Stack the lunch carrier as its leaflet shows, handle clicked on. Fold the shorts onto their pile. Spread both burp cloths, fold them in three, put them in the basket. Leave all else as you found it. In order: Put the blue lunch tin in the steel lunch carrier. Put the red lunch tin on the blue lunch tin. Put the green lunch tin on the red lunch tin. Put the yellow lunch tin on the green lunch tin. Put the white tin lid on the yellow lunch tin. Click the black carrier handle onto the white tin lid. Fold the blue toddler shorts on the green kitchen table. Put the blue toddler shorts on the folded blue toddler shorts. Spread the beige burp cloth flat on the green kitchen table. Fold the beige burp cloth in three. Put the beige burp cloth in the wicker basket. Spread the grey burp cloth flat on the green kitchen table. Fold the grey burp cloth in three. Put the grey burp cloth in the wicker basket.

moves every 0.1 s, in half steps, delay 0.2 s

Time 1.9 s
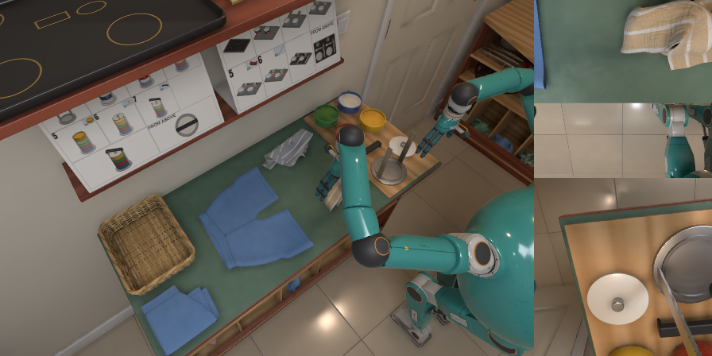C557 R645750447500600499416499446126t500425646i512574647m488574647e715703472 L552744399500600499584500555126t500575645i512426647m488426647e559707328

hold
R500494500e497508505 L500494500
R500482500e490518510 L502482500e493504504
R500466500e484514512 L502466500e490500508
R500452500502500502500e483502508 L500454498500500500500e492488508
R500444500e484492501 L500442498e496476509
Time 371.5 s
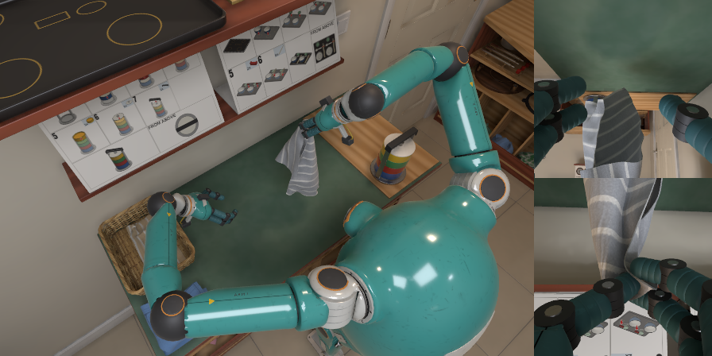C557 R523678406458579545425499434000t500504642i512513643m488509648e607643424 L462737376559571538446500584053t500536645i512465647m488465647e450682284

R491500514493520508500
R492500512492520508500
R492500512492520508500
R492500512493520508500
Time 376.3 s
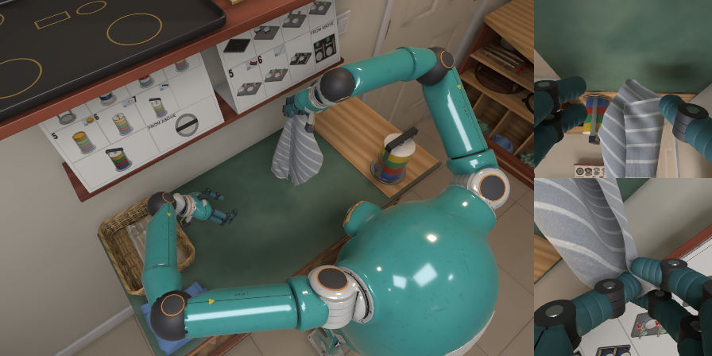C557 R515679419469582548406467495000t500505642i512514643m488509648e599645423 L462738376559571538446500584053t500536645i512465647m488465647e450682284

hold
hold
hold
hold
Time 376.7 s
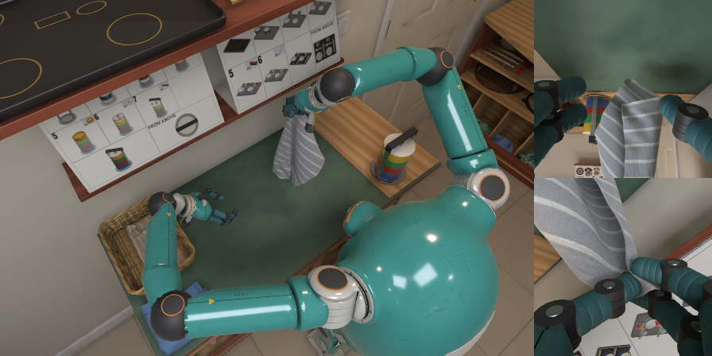C557 R515679419469582548406467495000t500505642i512514643m488509648e599645423 L462738376559571538446500584053t500536645i512465647m488465647e450682284

hold
hold
hold
hold
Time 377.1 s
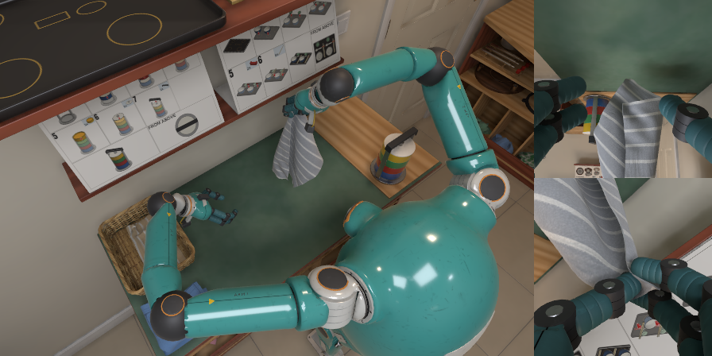C557 R515679419469582548406467495000t500505642i512514643m488509648e599645423 L462738376559571538446500584053t500536645i512465647m488465647e450682284

hold
hold
hold
hold
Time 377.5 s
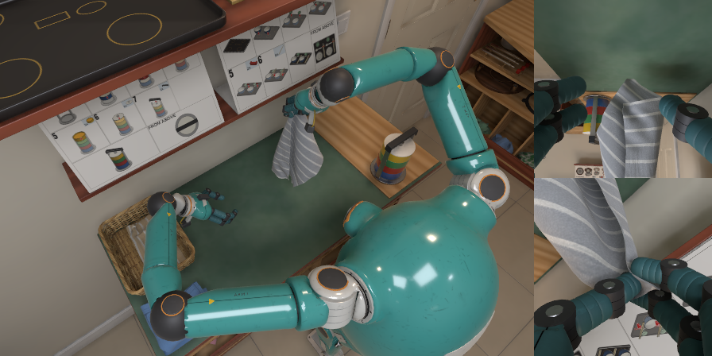C557 R515679419469582548406467495000t500505642i512514643m488509648e599645423 L462738376559571538446500584053t500536645i512465647m488465647e450682284

hold
hold
hold
hold
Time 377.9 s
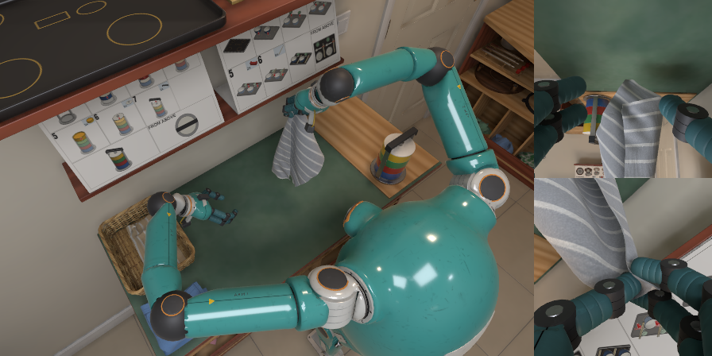C557 R515679419469582548406467495000t500505642i512514643m488509648e599645423 L462738376559571538446500584053t500536645i512465647m488465647e450682284

hold
hold
hold
hold
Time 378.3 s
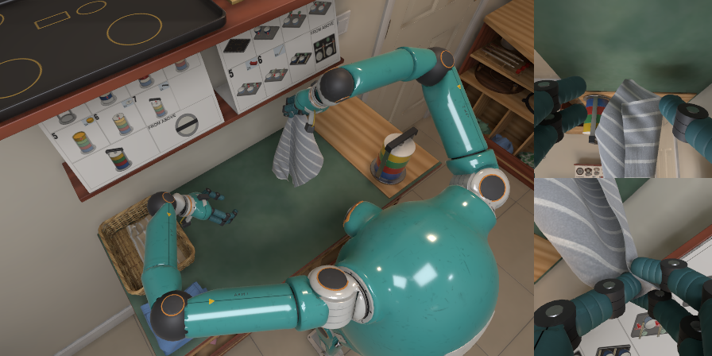C557 R515679419469582548406467495000t500505642i512514643m488509648e599645423 L462738376559571538446500584053t500536645i512465647m488465647e450682284

hold
hold
hold
hold
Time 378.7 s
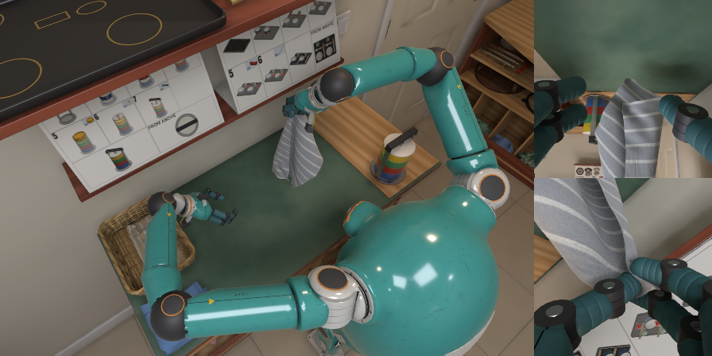C557 R515679419469582548406467495000t500505642i512514643m488509648e599645423 L462738376559571538446500584053t500536645i512465647m488465647e450682284

hold
hold
hold
hold
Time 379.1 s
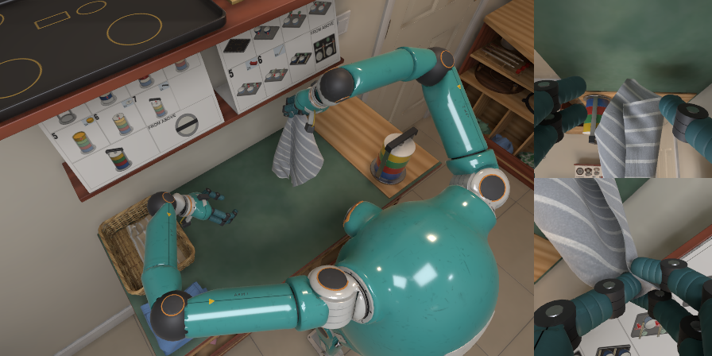C557 R515679419469582548406467495000t500505642i512514643m488509648e599645423 L462738376559571538446500584053t500536645i512465647m488465647e450682284

hold
hold
hold
hold
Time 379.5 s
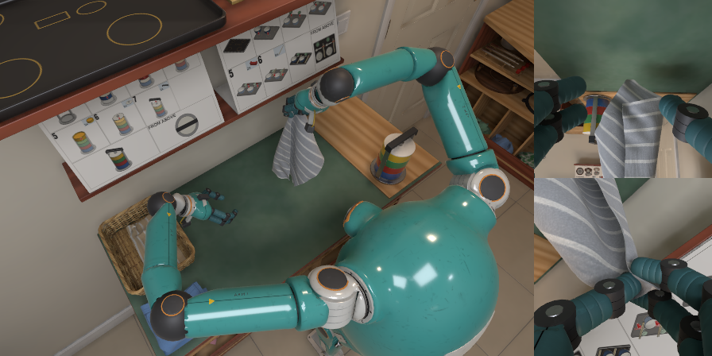C557 R515679419469582548406467495000t500505642i512514643m488509648e599645423 L462738376559571538446500584053t500536645i512465647m488465647e450682284

hold
hold
hold
hold
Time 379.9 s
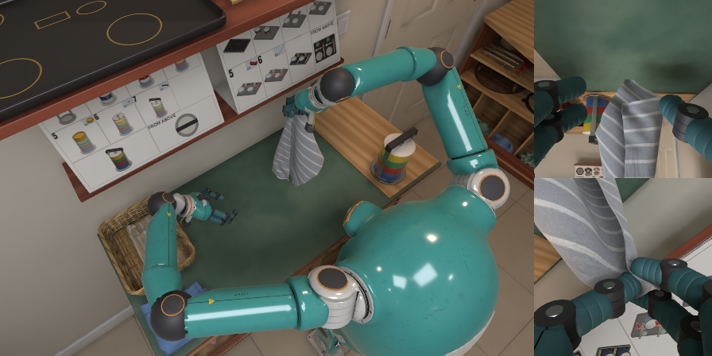C557 R515679419469582548406467495000t500505642i512514643m488509648e599645423 L462738376559571538446500584053t500536645i512465647m488465647e450682284

hold
hold
hold
hold
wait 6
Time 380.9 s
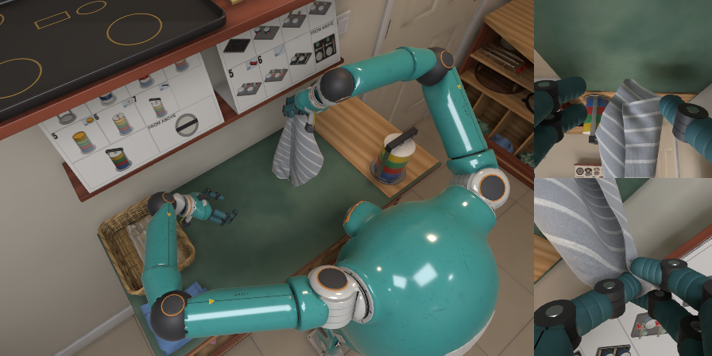C557 R515679419469582548406467495000t500505642i512514643m488509648e599645423 L462738376559571538446500584053t500536645i512465647m488465647e450682284

hold
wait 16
L521502510505490497500
L539506520511480494500
L548508522510476492500
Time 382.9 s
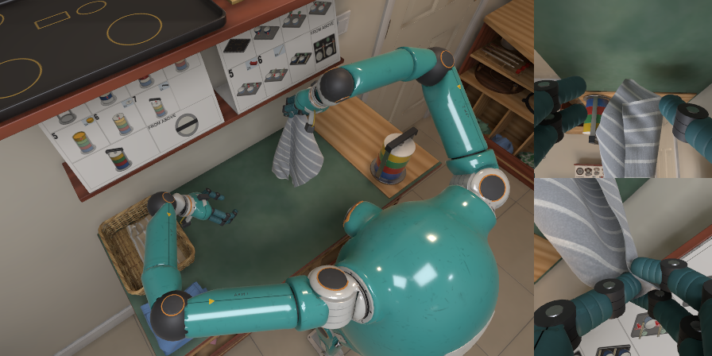C557 R515679419469582548406467495000t500505642i512514643m488509648e599645423 L464738377559570541444499583053t500536645i512465647m488465647e450682283

L548508524510474492500
L551508526512474491500
L548510524512474491500
L548508524512474491500
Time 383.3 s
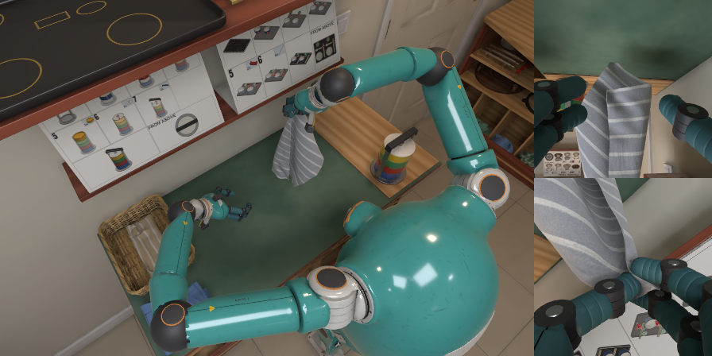C557 R515679419469582548406467495000t500505642i512514643m488509648e599645423 L474739383554562557429497570053t500536645i512465647m488465647e451681278

L549508526512476491500
L551510526512476491500
L551510526510474492500
L546506525511476494500
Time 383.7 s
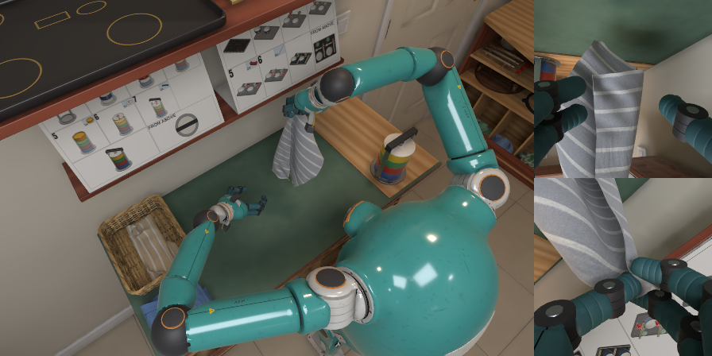C557 R515679419469582548406467495000t500505642i512514643m488509648e599645423 L485741388545553572417496555053t500536645i512465647m488465647e451683278

L542504523511480494500
L544504523510480492500e499464560
L546506523510478492500e499474568
L542512522509476494500e498490572
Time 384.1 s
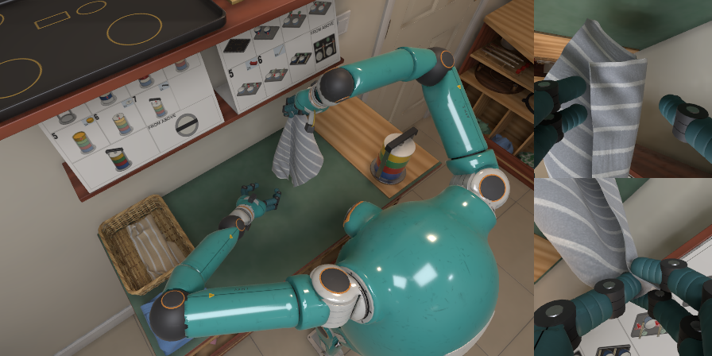C557 R515679419469582548406467496000t500505642i512514643m488509648e599645422 L495742394535544582408498540053t500536645i512465647m488465647e450677287

L539512520509478494500e497506570
L528504516507484496500
L512500508503492497500
hold
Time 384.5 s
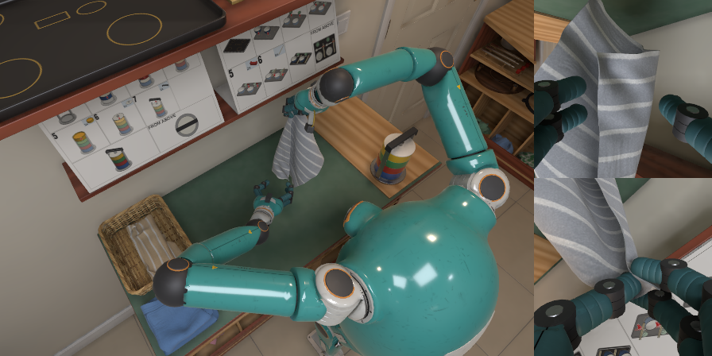C557 R515679419469582548406467495000t500505642i512514643m488509648e599645423 L503744398523538589403500526053t500536645i512465647m488465647e450677301

hold
hold
L506504507500492500500t500496500i500505500m500505500
L513506512500482500500
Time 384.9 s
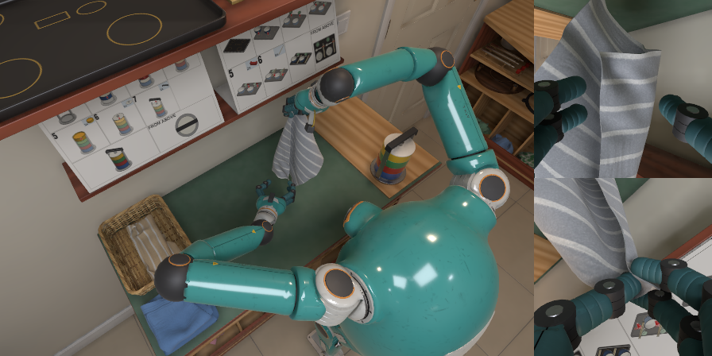C557 R515679419469582548406467495000t500505642i512514643m488509648e599645423 L503744398523538590403500524053t500536645i512465647m488465647e449677301

L516506515500480500500t500495500i500505500m500505500
L514506515500480500500t500496499i500503499
L513506513500478500500t500486497i500511498m500511498
L513508513500478500500t500496499i500504499m500504499
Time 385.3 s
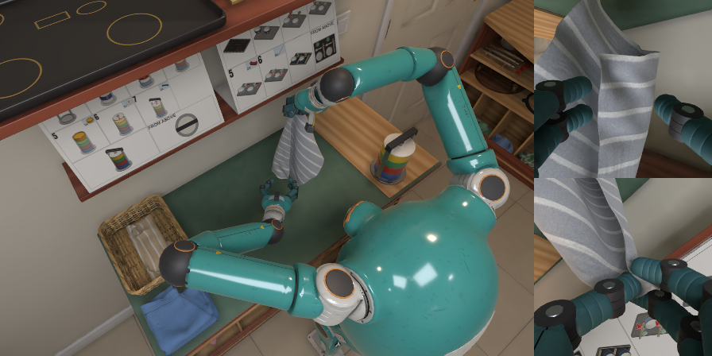C557 R515679419469582548406467496000t500505642i512514643m488509648e599645423 L505745402510538592401500511043t500531645i512470647m488470647e451679312

L511508514500480500500t500502501i500499500m500499500
L509506514500480500500i500495501e519514559
L508508519500480500500
L508508525502482500500
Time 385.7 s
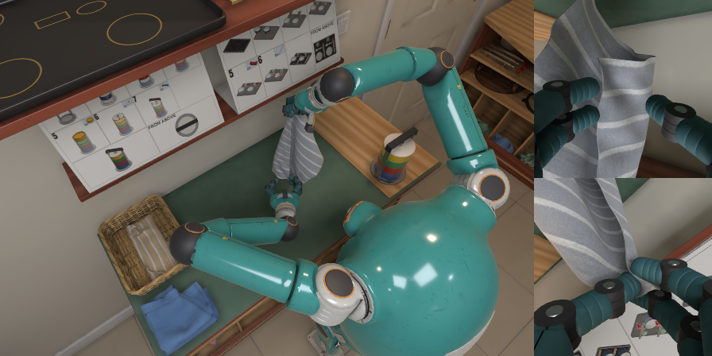C557 R515679419469582548406467496000t500505642i512514643m488509648e599645423 L507747404495538592400500495038t500528645i512473646m488473646e454682325

L504510528500484500500
L500510529500484500500
L500508529500486500500
L500508527500486500500
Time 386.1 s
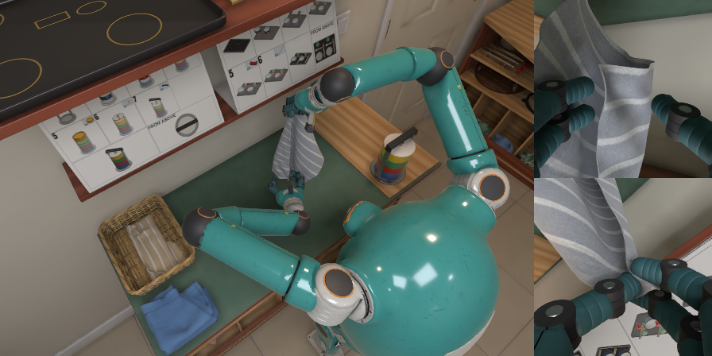C557 R515679419469582548406467495000t500505642i512514643m488509648e599645423 L508749410483537591402500482041t500530645i512471646m488471646e458687336

L500506516
hold
hold
hold
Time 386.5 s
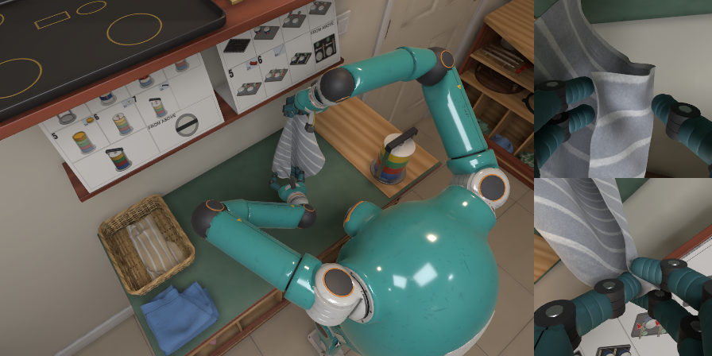C557 R515679419469582548406467495000t500505642i512514643m488509648e599645423 L508750414478537590403500476041t500530645i512471646m488471646e461689340

hold
hold
hold
hold
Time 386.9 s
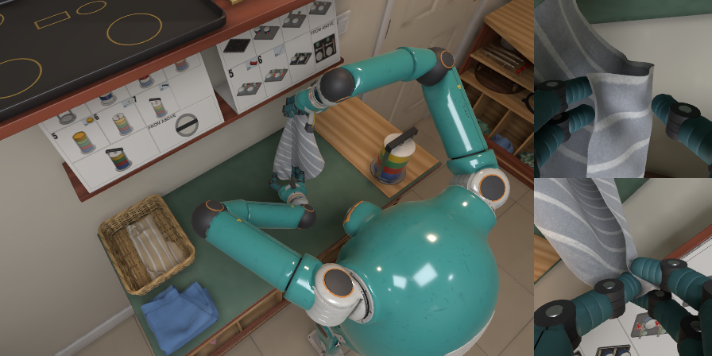C557 R515679419469582548406467495000t500505642i512514643m488509648e599645423 L508750414478537590403500476041t500530645i512471646m488471646e461689340

hold
hold
hold
hold
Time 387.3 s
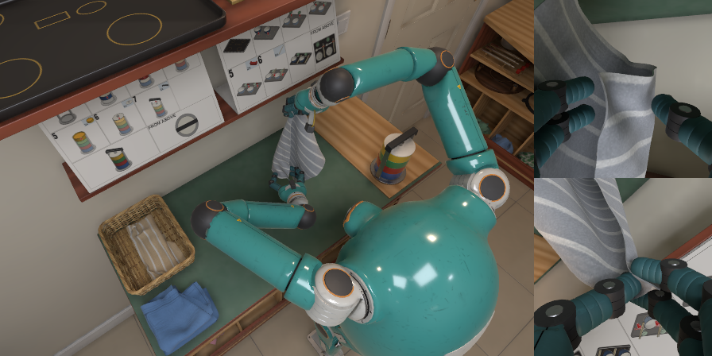C557 R515679419469582548406467495000t500505642i512514643m488509648e599645423 L508750414478537590403500476041t500530645i512471646m488471646e461689340

hold
hold
hold
hold
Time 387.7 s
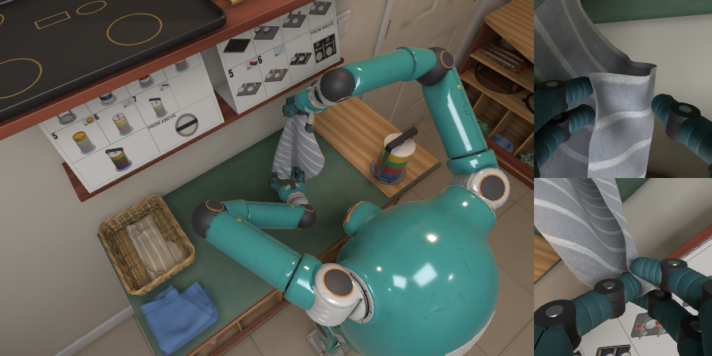C557 R515679419469582548406467495000t500505642i512514643m488509648e599645423 L508750414478537590403500476041t500530645i512471646m488471646e461689340

hold
hold
hold
hold
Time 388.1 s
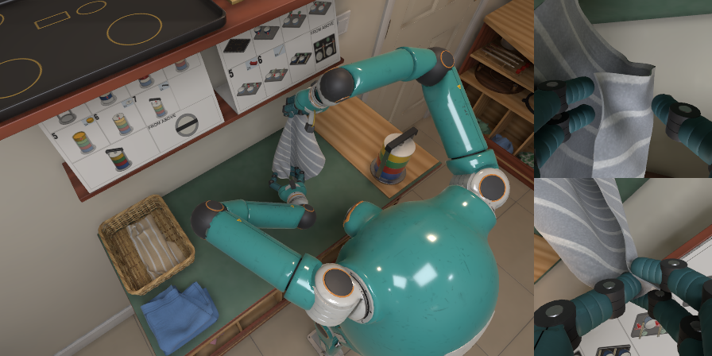C557 R515679419469582548406467495000t500505642i512514643m488509648e599645423 L508750414478537590403500476041t500530645i512471646m488471646e461689340

hold
hold
hold
hold
hold
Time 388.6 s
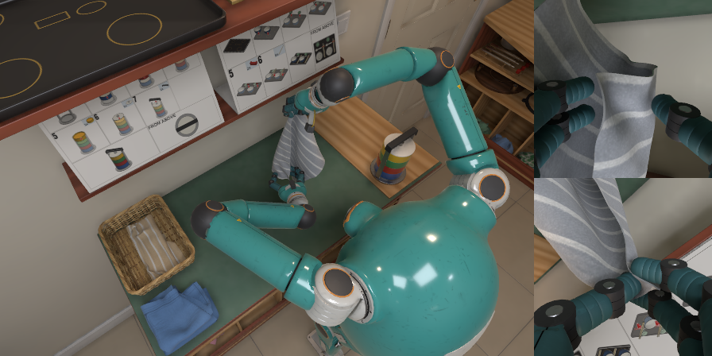C557 R515679419469582548406467495000t500505642i512514643m488509648e599645423 L508750414478537590403500476041t500530645i512471646m488471646e461689340

hold
hold
hold
hold
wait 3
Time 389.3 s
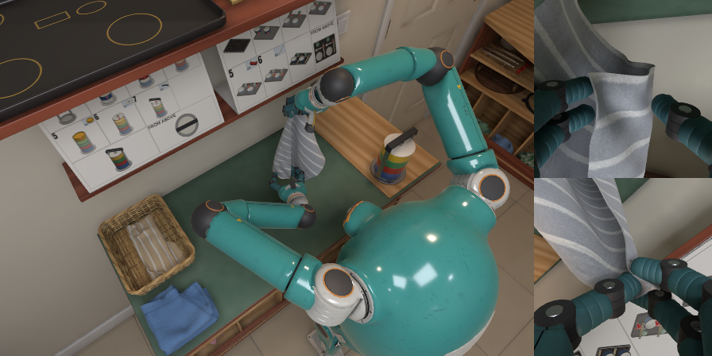C557 R515679419469582548406467495000t500505642i512514643m488509648e599645423 L508750414478537590403500476041t500530645i512471646m488471646e461689340

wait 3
Lt500496500i500505500m500504500
hold
Lt500496500m500505500
Lt500496500i500505500m500504500
Lt500496500i500505500m500504500
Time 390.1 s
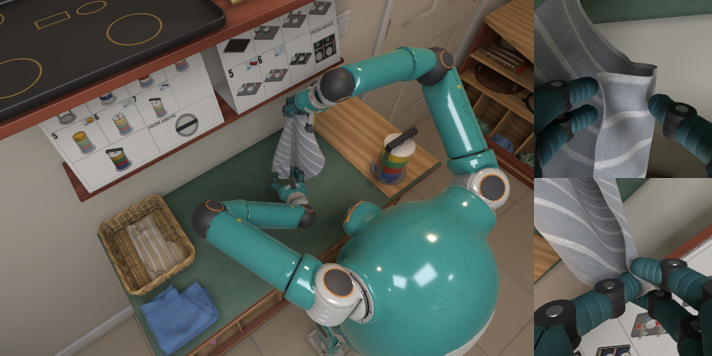C557 R515679419469582548406467495000t500505642i512514643m488509648e599645423 L508750414478537590403500476034t500526645i512475646m488475646e461689340

Lt500496500m500504500
Lt500496500i500505500m500504500
Lt500496500i500504500m500504500
Lt500496500i500505500m500504500
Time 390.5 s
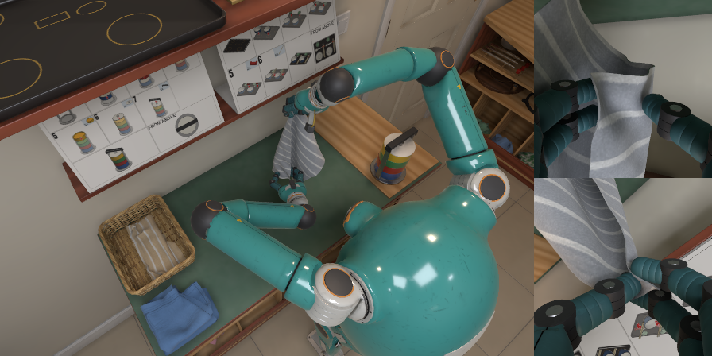C557 R515679419469582548406467495000t500505642i512514643m488509648e599645423 L508750414478537590403500476025t500522645i512480646m488479646e461689340

Lt500496500i500505500m500504500
Lt500496500i500505500m500504500
Lt500496500i500505500m500504500
Lt500496500i500505500m500504500
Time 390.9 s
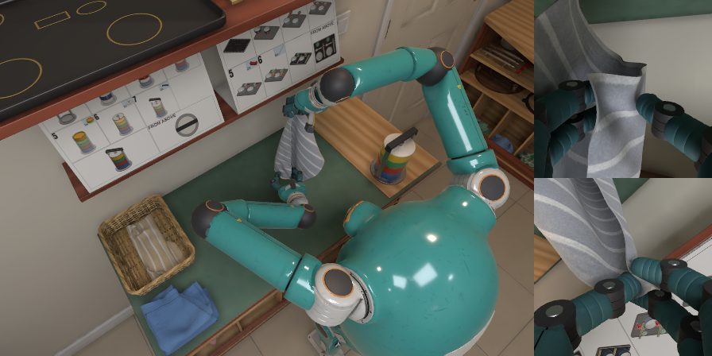C557 R515679419469582548406467495000t500505642i512514643m488509648e599645423 L508750414478537590403500476015t500517645i512486646m488484646e461689340

Lt500496500i500505500m500504500
Lt500496500i500505500m500504500
Lt500496500i500505500m500504500
Lt500496500i500505500m500504500
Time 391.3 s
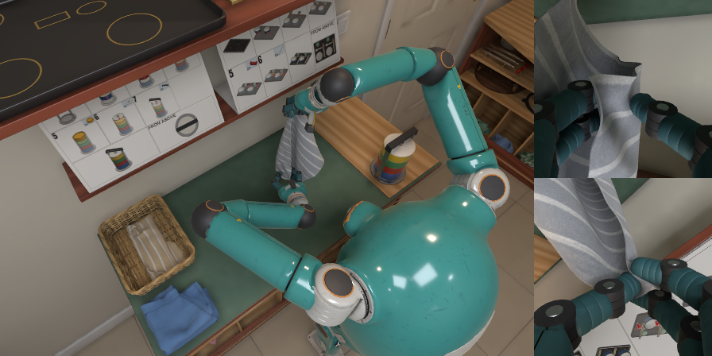C557 R515679419469582548406467495000t500505642i512514643m488509648e599645423 L508750414478537590403500476006t500513645i512491647m488488646e461689340

Lt500496500i500505500m500505500
Lt500496500i500505500m500505500
Lt500495500i500505500m500505500
Lm500505500
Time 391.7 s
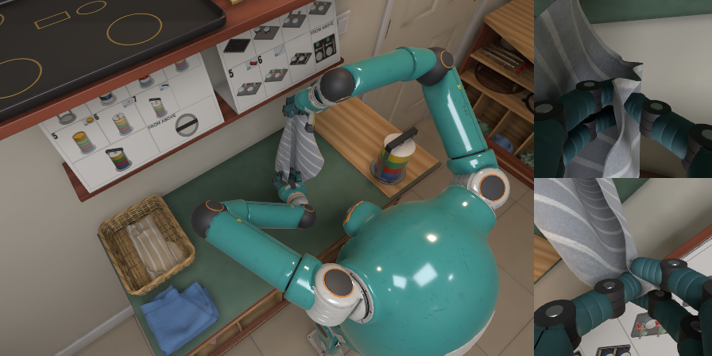C557 R515679419469582548406467495000t500505642i512514643m488509648e599645423 L508750414478537590403500476000t500510646i512495647m488492647e461689340

Lm500506500
Lt500497499m500504499
Lt500485493i500513494m500511495
Lt500474485i500522488m500519489
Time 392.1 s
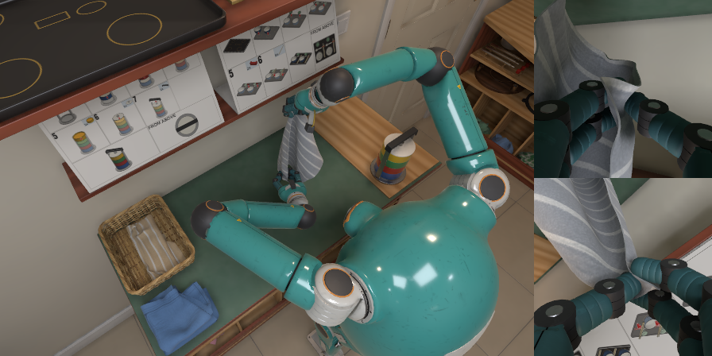C557 R515679419469582548406467495000t500505642i512514643m488509648e599645423 L508750414478537590403500476000t500509647i512495648m488495648e461689340

Lt500467478i500528483m500525485
hold
Lm500521487
hold
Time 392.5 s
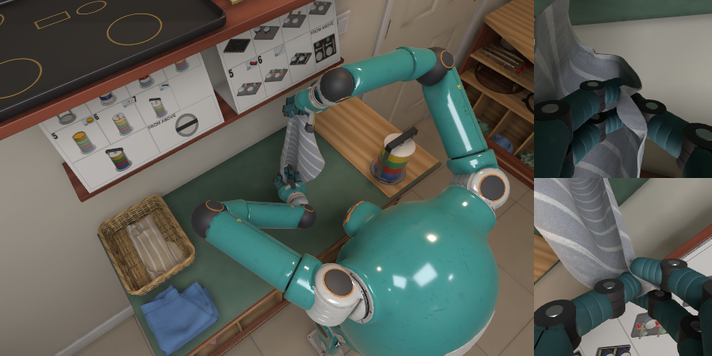C557 R515679419469582548406467495000t500505642i512514643m488509648e599645423 L508750414478537590403500476000t500507646i512496648m488499645e461689340

L500500500
hold
hold
hold
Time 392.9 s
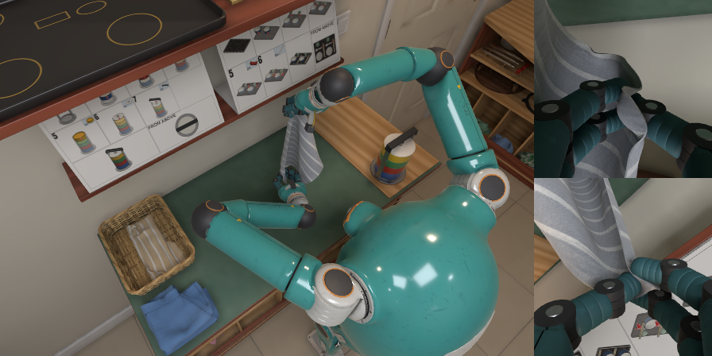C557 R515679419469582548406467495000t500505642i512514643m488509648e599645423 L508750414478537590403500476000t500506646i512496648m488499645e461689340

hold
hold
hold
hold
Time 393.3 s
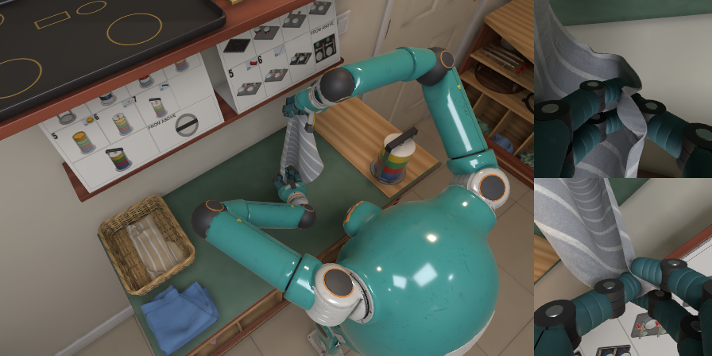C557 R515679419469582548406467495000t500505642i512514643m488509648e599645423 L508750414478537590403500476000t500506646i512496648m488499645e461689340

hold
hold
hold
hold
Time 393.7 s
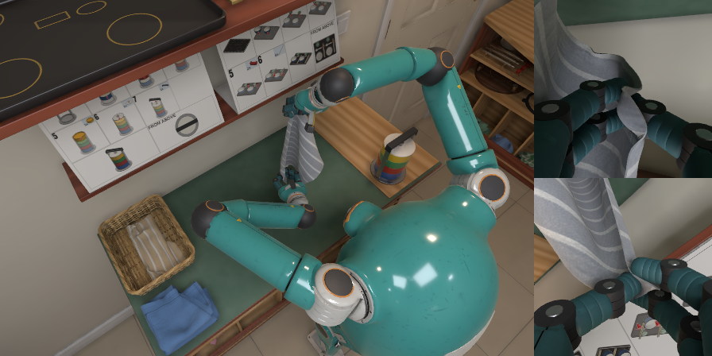C557 R515679419469582548406467495000t500505642i512514643m488509648e599645423 L508750414478537590403500476000t500506646i512496648m488499645e461689340

hold
hold
hold
hold
hold
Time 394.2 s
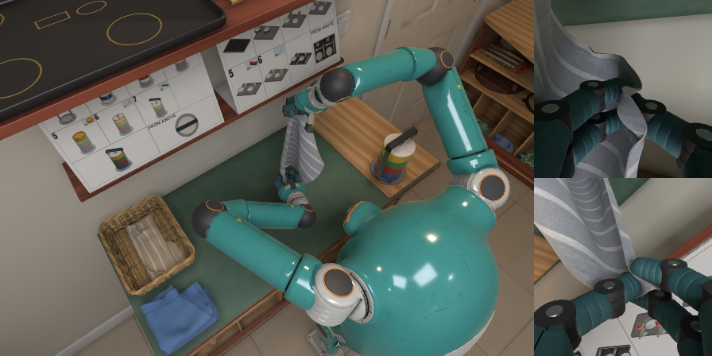C557 R515679419469582548406467495000t500505642i512514643m488509648e599645423 L508750414478537590403500476000t500506646i512496648m488499645e461689340

hold
hold
hold
hold
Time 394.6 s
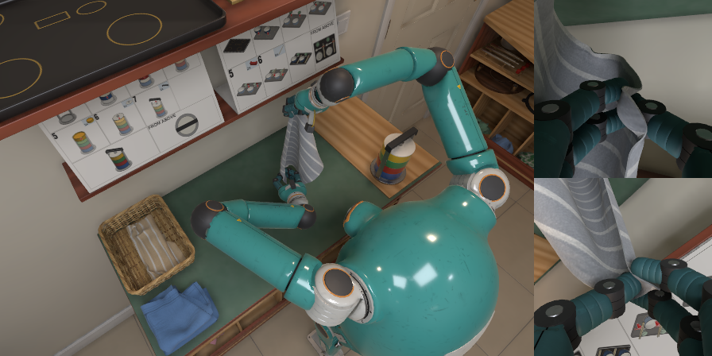C557 R515679419469582548406467495000t500505642i512514643m488509648e599645423 L508750414478537590403500476000t500506646i512496648m488499645e461689340

Le494514493
Re503494497 Le485540477
Le481558467
Le484564463
Le487566462
